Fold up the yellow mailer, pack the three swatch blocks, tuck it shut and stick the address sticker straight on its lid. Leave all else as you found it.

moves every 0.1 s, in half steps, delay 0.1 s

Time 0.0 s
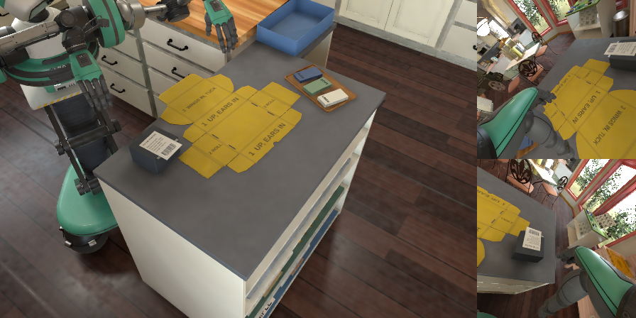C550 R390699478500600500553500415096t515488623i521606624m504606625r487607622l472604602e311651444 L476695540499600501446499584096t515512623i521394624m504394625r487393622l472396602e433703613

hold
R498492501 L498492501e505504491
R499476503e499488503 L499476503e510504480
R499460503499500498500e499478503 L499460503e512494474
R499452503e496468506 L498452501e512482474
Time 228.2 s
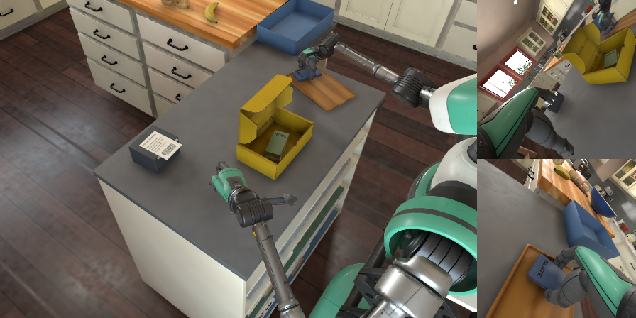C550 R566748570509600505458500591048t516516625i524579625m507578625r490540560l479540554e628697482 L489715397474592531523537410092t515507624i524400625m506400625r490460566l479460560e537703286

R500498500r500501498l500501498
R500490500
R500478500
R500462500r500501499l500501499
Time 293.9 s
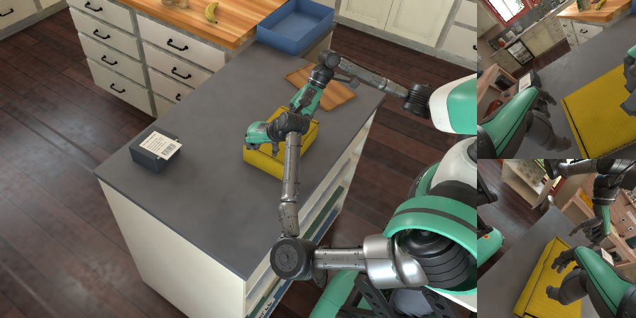C550 R548726472497600506439503421033t515523625i524571626m506570625r490540566l479539560e638708479 L512723445504599513583503444046t515495625i515412625m506456574r490459566l478461559e528710346

R500502500 L413504486512488529500t500490500i500512500
L412504488514488529500t500491500i500512500
L414502489514488529500t500491500i500511500
L413504486514488529500t500491500i500506500
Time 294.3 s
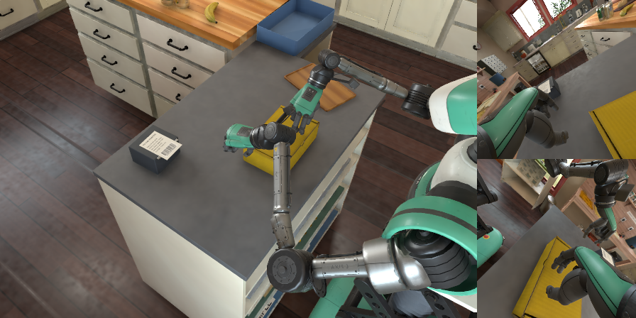C550 R548726472497600506439503421033t515523625i524571626m506570625r490540566l479539560e638708479 L493722442484596521584525453026t515483625i515427626m506456574r490459566l478461559e526710339

L412506488514488529500t500498499i500504499
L416506490514488529500t501487497i502516496m500500498r500500498l500500499e500502485
L426510496516490530500t500496500i500501500m500500501r500501500l501500500e503506488
L437516500518492531500i499497501m500500501
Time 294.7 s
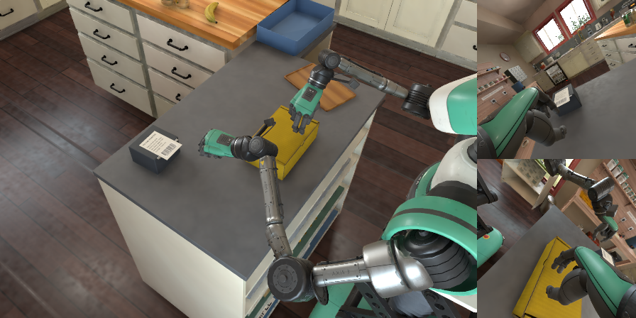C550 R548726472497600506439503421033t515523625i524571626m506570625r490540566l479539560e638708479 L473723440461588528580547463012t515474624i516438624m506456573r490459566l478461559e526710334

L450524506518494531500t500495499i500503499m500500501r499500500
L461530510518496529500t500501500i499498500r500500501
L470534516518498529500
L474534517518500529500
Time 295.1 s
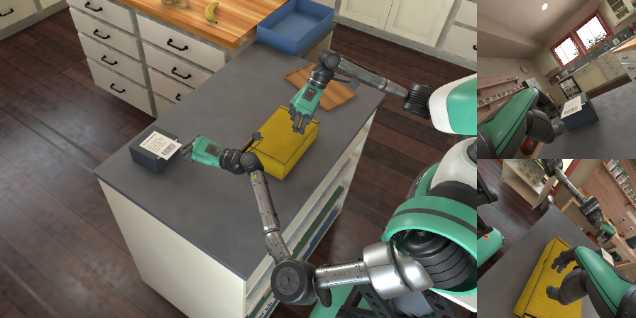C550 R548726472497600506439503421033t515523625i524571626m506570625r490540566l479539560e638708479 L460727441442573537569568474005t515468623i516440624m506456574r490460566l479461559e529715335

L474536517518500529500
L476534516517500528500
L487520510511502520500
hold
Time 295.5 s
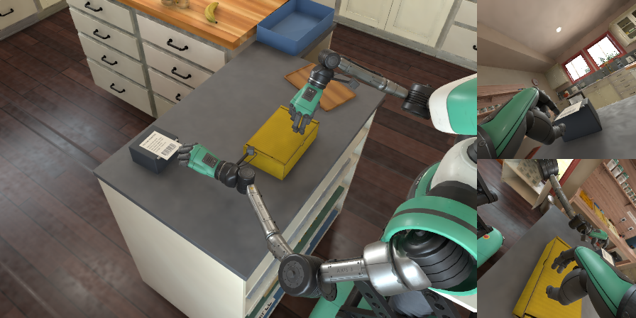C550 R548726472497600506439503421033t515523625i524571626m506570625r490540566l479539560e638708479 L454734445429554545553583484011t515472624i515436625m506456574r490460566l479461559e534719342

L500496500
hold
L497500501
L483500510
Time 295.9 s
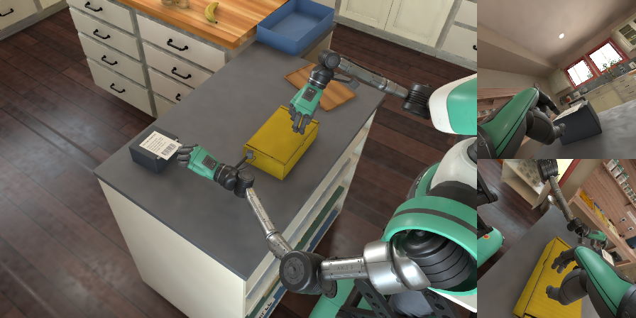C550 R548726472497600506439503421033t515523625i524571626m506570625r490540566l479539560e638708479 L454734446427550547550586486011t515472624i515436625m506456574r490460566l479461559e534719343

L468500520
L462500525
L464500524
L477500514
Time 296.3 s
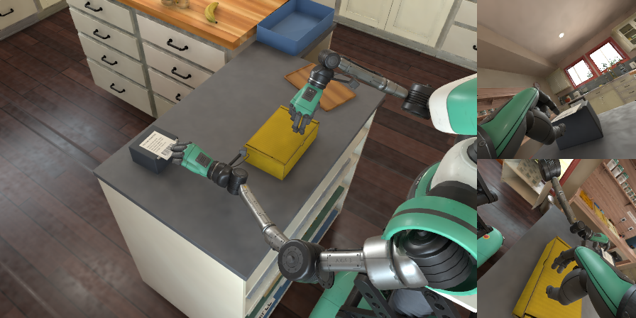C550 R548726472497600506439503421033t515523625i524571626m506570625r490540566l479539560e638708479 L447735450427550547550586486011t515472624i515436625m506456574r490460566l479461559e533716350

hold
hold
L501498498t500498500i500501500
Lt500496500i500503500
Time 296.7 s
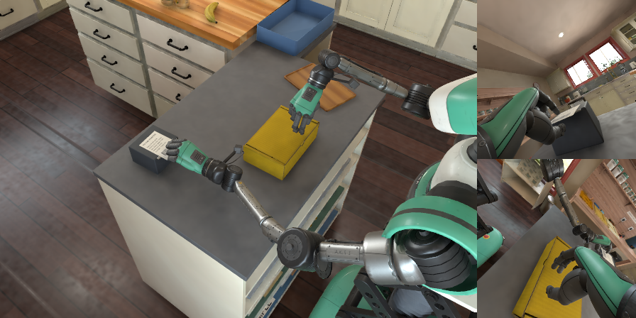C550 R548726472497600506439503421033t515523625i524571626m506570625r490540566l479539560e638708479 L445735452427550547550586486011t515472624i515436625m506456574r490460566l479461559e533713354

hold
Lt500496500i501503500
Lt500497500i501503500
Lt500497500i500503500
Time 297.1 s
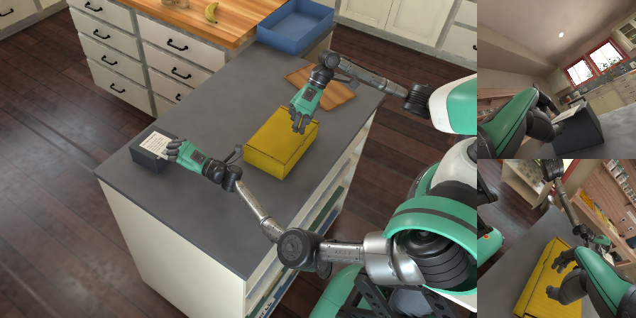C550 R548726472497600506439503421033t515523625i524571626m506570625r490540566l479539560e638708479 L445735452427550547550586486005t515468624i516439625m506456574r490460566l479461559e533713354

Lt500497500i500503500
Lt500497500i500503500
Lt499497500i500503500
Lt499497500i500503500
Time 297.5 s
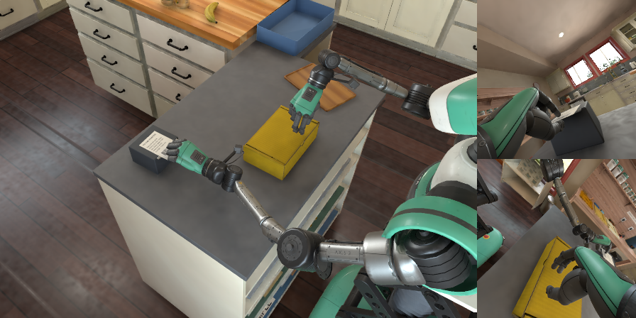C550 R548726472497600506439503421033t515523625i524571626m506570625r490540566l479539560e638708479 L445734452427550547550586486000t515464624i516442625m506456574r490460566l479461559e533713354

Lt500497500i501504500
Lt500496500i500504500
Lt500496500i500502500
Lt501497499i501504499r500500499
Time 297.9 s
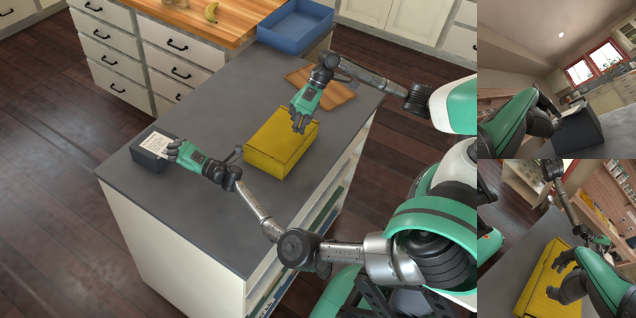C550 R548726472497600506439503421033t515523625i524571626m506570625r490540566l479539560e638708479 L445734452427550547550586486000t515461624i516445626m506456574r490460566l479461559e533713354

Lt501490496i502511495m500500497r500500497l500500498
Lt502483492i503518491
Lt502483492i503519491m500500497r500500497l500500497
Lt502484493m500500497r500500497
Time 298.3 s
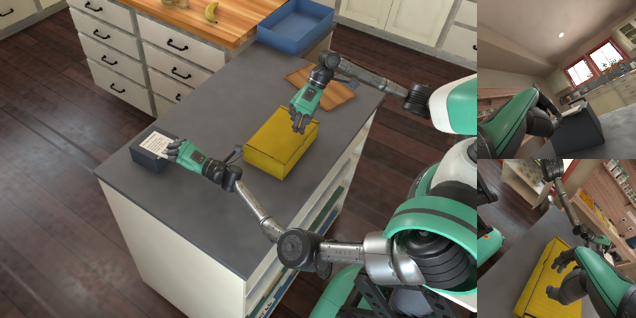C550 R548726472497600506439503421033t515523625i524571626m506570625r490540566l479539560e638708479 L444734451427550547550586486000t515458623i518446625m506456572r491460564l479461558e533713354

Lt500485494m500500497l501499498
Lm500500497r500500497l501499498
Lm500500497l500499498
Lt501485494m500500497r499500497l500500498
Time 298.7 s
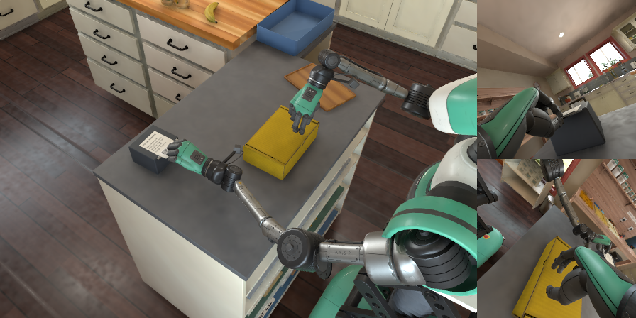C550 R548726472497600506439503421033t515523625i524571626m506570625r490540566l479539560e638708479 L444734451427550547550586486000t516458623i520447625m506456568r491460561l479460555e533713354

hold
Lm500500497r500499498l500499498
hold
hold
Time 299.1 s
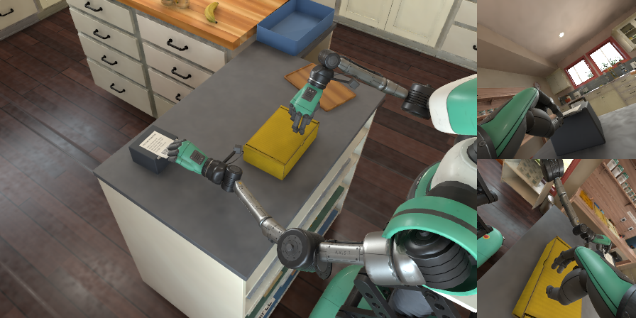C550 R548726472497600506439503421033t515523625i524571626m506570625r490540566l479539560e638708479 L444734451427550547550586486000t516458623i520447625m506456565r490460558l479460553e533713354

L504500502t502485494m500499499r499499499l500499499
L508498497
L513494494
L521492491i500519491r500498499
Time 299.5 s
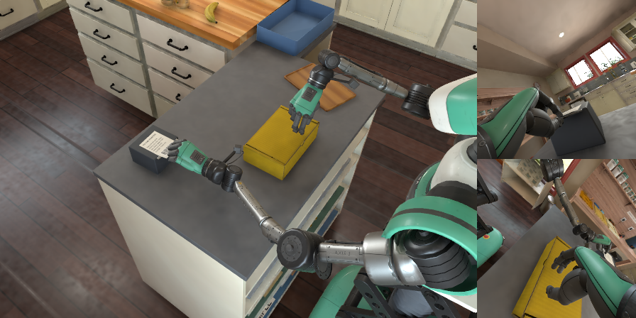C550 R548727472497600506439503421033t515523625i524571626m506570625r490540566l479539560e638708479 L444734451427550547550586486000t517458623i520447625m506455563r490459557l478458551e533714353

L524488488
L518484488
L512480492
L504466495
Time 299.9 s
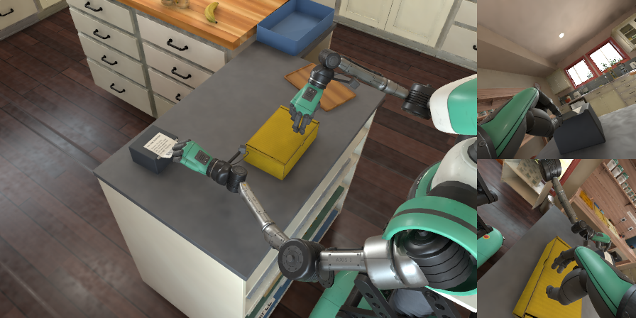C550 R548726472497600506439503421033t515523625i524571626m506570625r490540566l479539560e638708479 L449732449427550547550586486000t516457623i518447625m506455563r490457556l478458551e533716348

L500448500e487488488
L502434501e486484488
L504432495e486488486
L506434496e487490488
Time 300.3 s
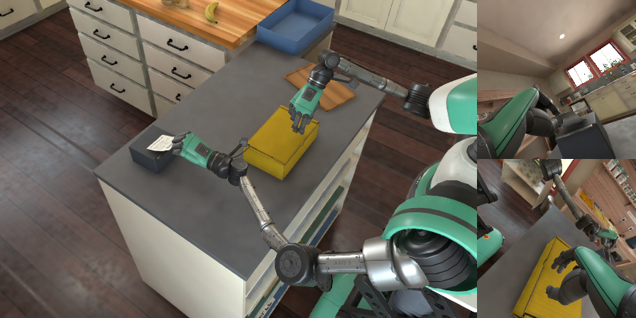C550 R548726472497600506439503421033t515523625i524571626m506570625r490540566l479539560e638708479 L449722449427550547550586486000t515457623i518447625m506455563r490457556l478458551e531715345

L505438498e487488490
L503460499t504486494
hold
hold
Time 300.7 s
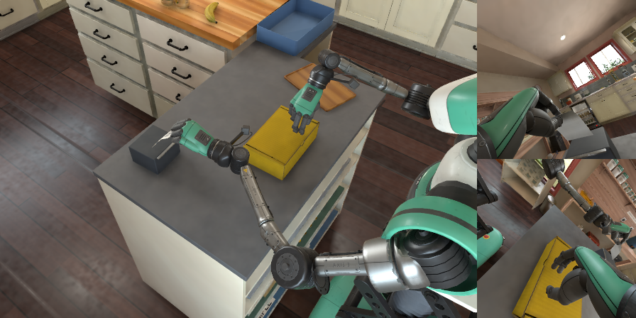C550 R548727472497600506439503421033t515523625i524571626m506570625r490540566l479539560e638708479 L450710448427550547550585486000t515457623i518447625m506455563r490457556l478458551e529713343

hold
R491494537 L537500509
R483490575 L575500517
R482488588 L587502520
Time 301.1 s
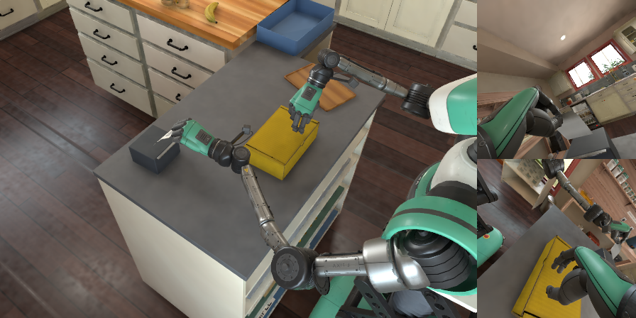C550 R547726475497600506439503421033t515523625i524571626m506570625r490540566l479539560e637707479 L453710449427550547550586486000t516457623i518447625m506455563r490457556l478458551e529713342

R482488586 L586500522500502500500
R482488588 L586500522502502501500e517518505
R483488579502502501500 L585500519
R489492547 L585500519
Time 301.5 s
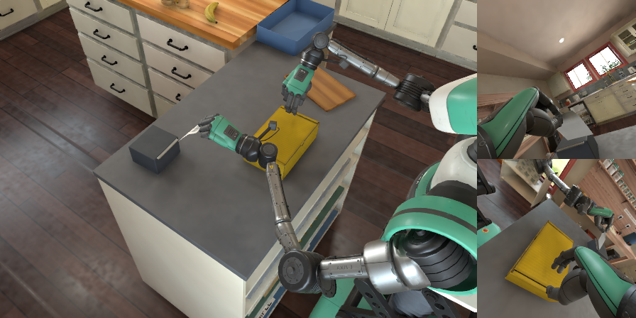C550 R543724494497600505439502421033t515523625i524571626m506570625r490540566l479539560e628700481 L472710453428550548550586486000t516457623i518447625m506455563r490457556l478458551e534719343

R496498516 L587502520499502502500
L587500520
L585500519
L584500521502502501500e523512522
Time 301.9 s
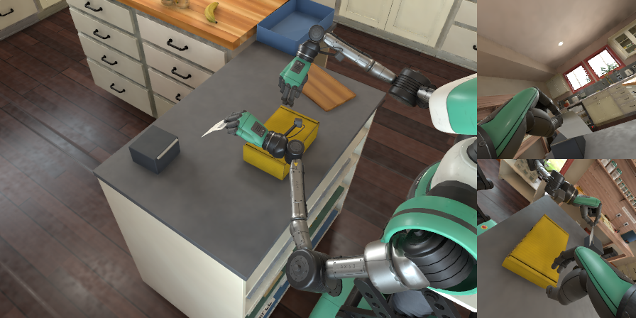C550 R542723501497600506438503421033t515523625i524571626m506570625r490540566l479539560e625696481 L491710457427549549549586486000t516457623i518447625m506455563r490457556l478458551e539723346

L584500521e523510522
L584500521e528512527
L587502520
L587500520499502502500
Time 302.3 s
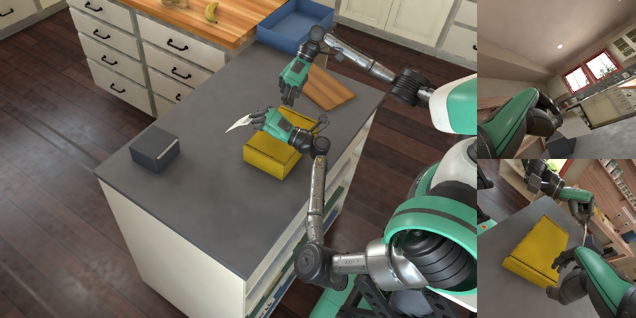C550 R542723500497600506438503421033t515523625i524571626m506570625r490540566l479539560e625696481 L510710462428548550548587486000t516457623i518447625m506455563r490457556l478458551e545726351

L585500519
L584504521502502501500t505486494
L579510519
L553526513501500503500e522504515
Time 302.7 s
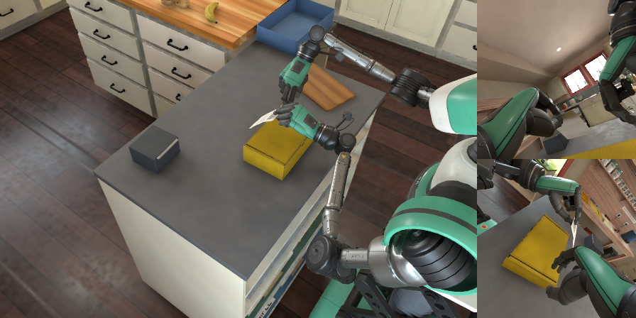C550 R542723500497600506438503421033t515523625i524571626m506570625r490540566l479539560e625696481 L529710466428547551547587486000t516457623i518447625m506455563r490457556l478458551e553729357

L528542505501500503500
L517546494
L520544487
L519540486501500503500
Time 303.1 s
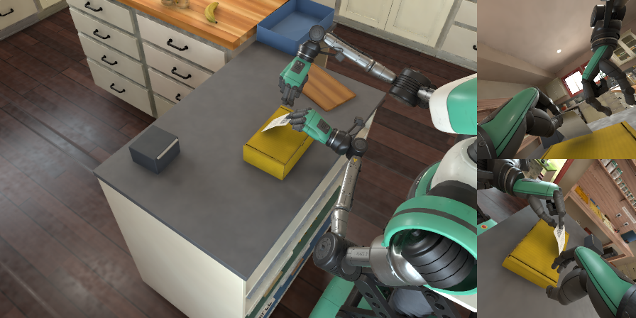C550 R542723501497600506438503421033t515523625i524571626m506570625r490540566l479539560e625696481 L537718467427546551546588487000t516457623i518447625m506455563r490457556l478458551e558730358

L518538488503500503500
L513538490
L509536493
L504520495
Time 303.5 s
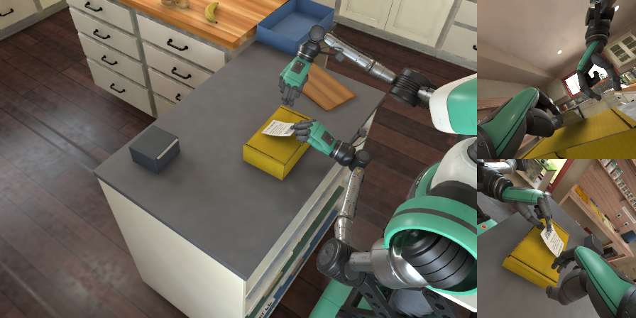C550 R542723500497600506438503421033t515523625i524571626m506570625r490540566l479539560e625696481 L541726465427544552545589488000t516457623i518447625m506455563r490457556l478458551e560733355

hold
hold
hold
hold
hold
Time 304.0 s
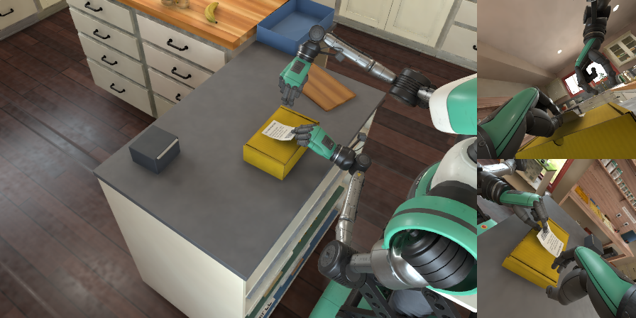C550 R542723500497600506438503421033t515523625i524571626m506570625r490540566l479539560e625696481 L542729464427544552545589488000t516457623i518447625m506455563r490457556l478458551e560733355

R500498500
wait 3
L503500503500496500500
L506500507500492500500
hold
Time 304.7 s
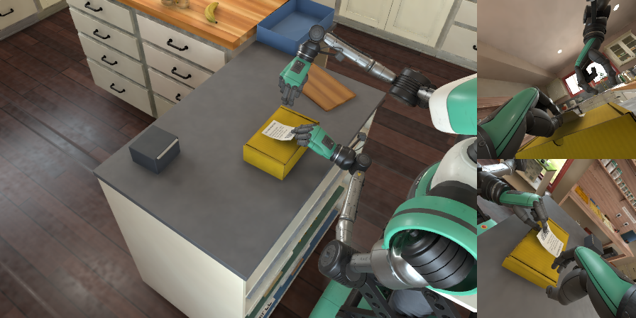C550 R542723500497600506438503421033t515523625i524571626m506570625r490540566l479539560e625696481 L542729464426544551545588488000t516457623i518447625m506455563r490457556l478458551e561733356

R502498501
L500500500
hold
R496500494
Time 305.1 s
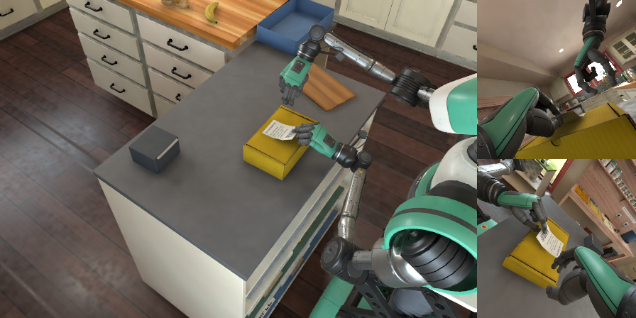C550 R542722501497600506438503421033t515523625i524571626m506570625r490540566l479539560e625696481 L542729465425544549545589489000t516457623i518447625m506455563r490457556l478458551e562733357

R480506470
R461514443 L500498500
R450516432500502500500 L498498499500498500500
R449516430
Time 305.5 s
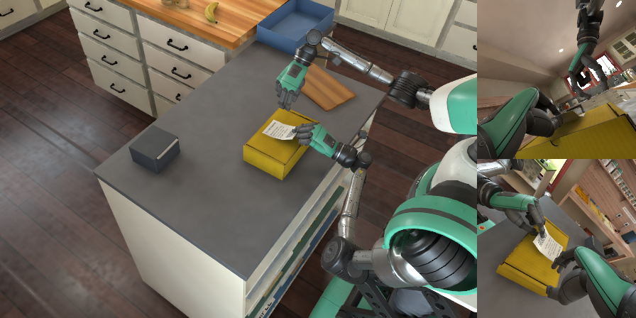C550 R538724494497600506438503421033t515523625i524571626m506570625r490540566l479539560e623698479 L542729465425544549545589489000t516457623i518447625m506455563r490457556l478458551e562733357

R449516430
R453518436
R471528460 Lt505487494
R490536487
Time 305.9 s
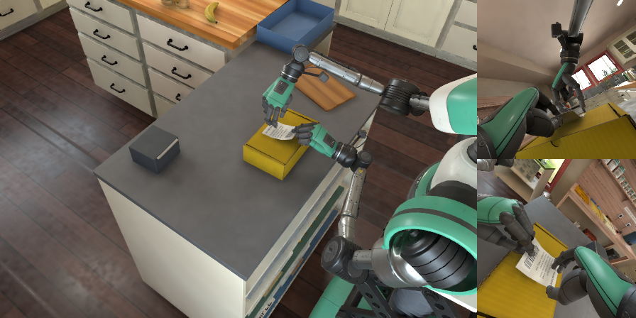C550 R526728480497600506438503422033t515523625i524571626m506570625r490540566l479539560e616701474 L542729465424544548545589490000t516457623i518447625m506455563r490457556l478458551e563733358

R500528500 L502500501
R503518503500502500500 Lt504489496i501514494
R503522503 L502496501t501496499i500505498
R502524505 L502494501t500501500i501499500
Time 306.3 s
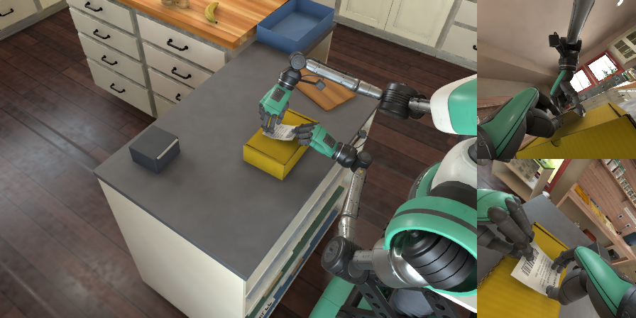C550 R525732477496600506437502422032t515523625i524570625m506570625r490540566l479539560e616703473 L542729465424544548545589490000t516458623i517448625m506455563r490457556l478458551e563733358

R502524505 L500492500i500498500
Ri499502501 L503492499499500497500t500501499i500498500
L517490490492500488500t500501499i500497500
Rt500501499i499503501 L534486479484500476500t500503499i500494500m500500502r500501501l500501501e513510490
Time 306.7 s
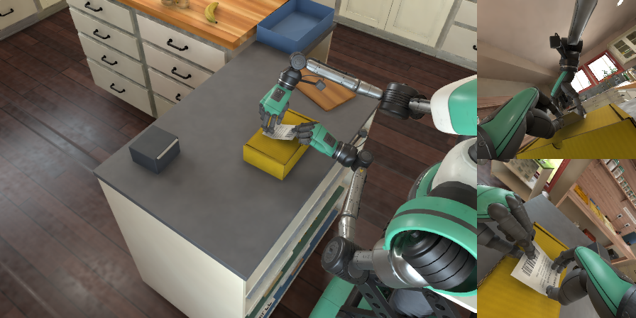C550 R525732477496600505437502422032t515522625i524569625m506570625r490540566l479539560e616703473 L542728465425545548546588490000t516462624i517446625m506455563r490457556l478458551e563733358

L549478470483502474500t499503500i499494501r500501502l500500503e511508494
R500520504 L553472461484502476500m500501507r500502506l501502505e498502495
R503496503t496500500i499506502 L523472443483506482500t498507499i498492500m500500505r500500504l500501503e477502467
R510470496i500507502 L484476422482512491500t499514499i499488500m500499504r500501503l501502503e460506434
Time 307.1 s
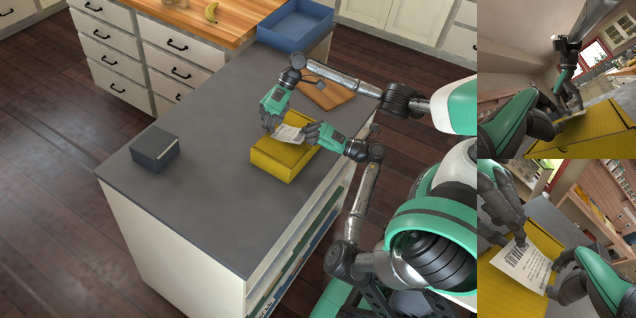C550 R525732477496600505437502422030t516523624i523567624m506570625r490540566l479539560e616703473 L550725458434562542560577480004t516467624i517440625m506456566r490459559l478459554e564734356

R525464476t500500501 L463480411485512494500t499518499i499487500m500499503r500500502l501502503e453504414
R539476462i501499499 L461480409485512494500t500515499e454498412
R531488472t501500500i501498499 L464478412485512494500t500509499m500500502r500500502l500500502e456490411
R513496490i500498499 L466480419486512497500m500501503r500500502e461486415
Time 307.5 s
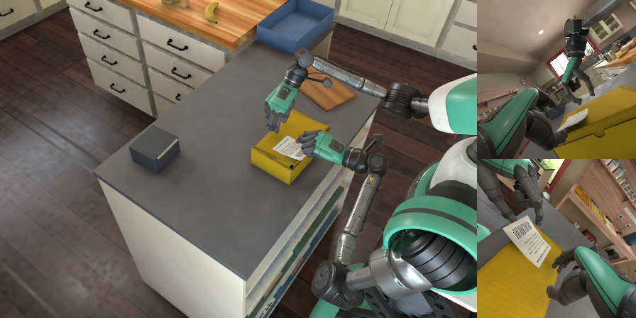C550 R530727473497600506437503422034t515523624i523573626m506570625r490540566l479539560e621704475 L545721440442571540562570465029t515484623i515426625m506455571r490459563l479462558e554734339

Ri500499500 L477488450492508499500t499501500r500500502
Lt499499501r500500502l500500501
Lt500497501
Lt500495501
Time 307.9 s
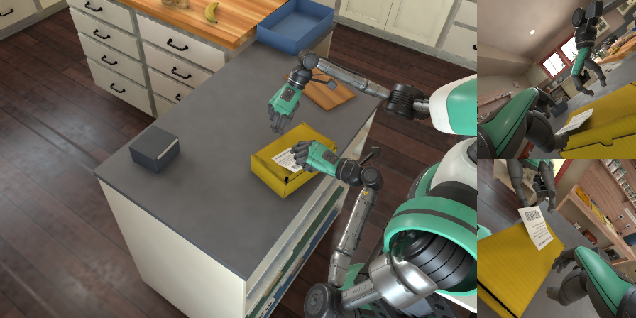C550 R532726471497600506437503422033t515523624i524571625m506570625r490540566l479539560e622705475 L540718429446574539561567457032t515488623i515425625m507456574r490459565l478461559e549732327

Lt500495501
Lt500496501
Lt500497501
Lt500497500
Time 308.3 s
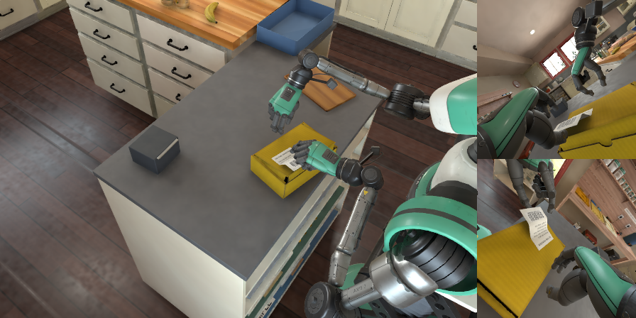C550 R532726472497600506437503422032t515523624i524571625m506570625r490540566l479539560e622705475 L540718429446574539561567457027t515483624i515425625m507456574r490459566l478461560e549732328

Lt500498500
hold
hold
R533486483500506500500e534506512 L501502498501502498500t500499500i500502500
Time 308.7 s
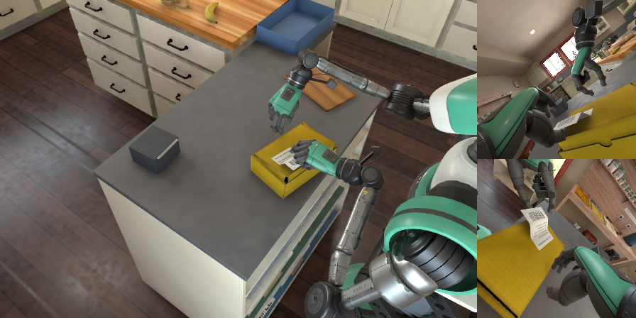C550 R532726472497600506437503422032t515523624i524571625m506570625r490540566l479539560e622705475 L540718429446574539561567457024t515480625i515425625m507456574r490459566l478461560e549732328

R564476464500512500500 L502506496503506497500i500505500
R578482452500518500500 L503506497503508499500
R578496447498522499500 L503506497503508499500i500505500
R575504448498524499500 L502506496505508498500i500505500
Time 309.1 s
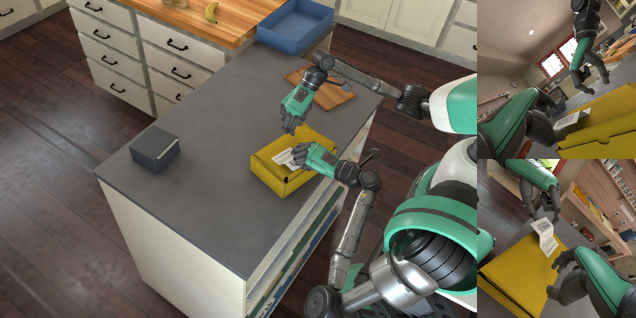C550 R542723465497600507431503428032t515523624i524571625m506570625r490540566l479539560e634708478 L541719429448574542560567456022t515480625i515429625m507456574r490459566l478461560e548732325

R568510454498524499500 L501506498505510498500i500505500
R544518471498516499500 L503506499503510497500i500505500
R519526486 L503506497503508497500t500501500i500505500
R504530495 L501506498504508500500i500505500
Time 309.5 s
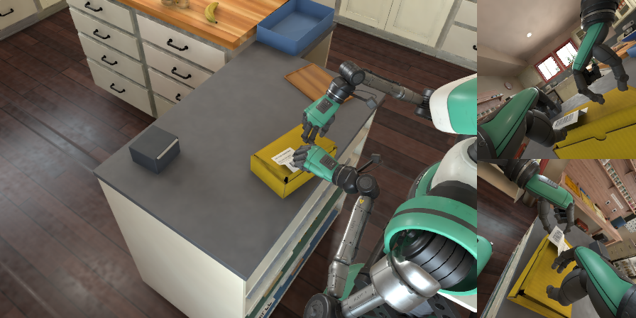C550 R556725456497600507420502440032t515523624i524571625m506570625r490540566l479539560e649712478 L541721429452574548558567454019t515479625i515435625m507456574r490459566l478461560e547730319

R500530500501500498500 L501506498504508500500i500505500
R499526502 L501506498503508497500i500505500
R500520500 L503506499503508497500i500505500
R500516500 L503506499503508499500i501506500
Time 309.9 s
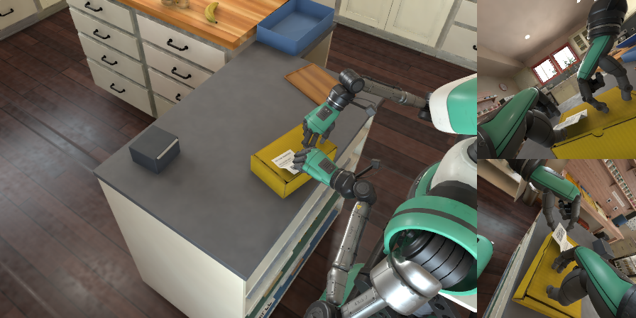C550 R557731456498600507420503440032t515523624i524571625m506570625r490540566l479539560e652714477 L542722428456573552556568453017t515480625i516441626m507456574r490459566l478461560e546729315

R500516500 L503506499504508500500i501506500
L501504498t501495499i501503499
Lt501489498i501507497m500500499r500500499l501500499
Ri500502501 Lt502483496i502513493m500500497r500500497l501500497
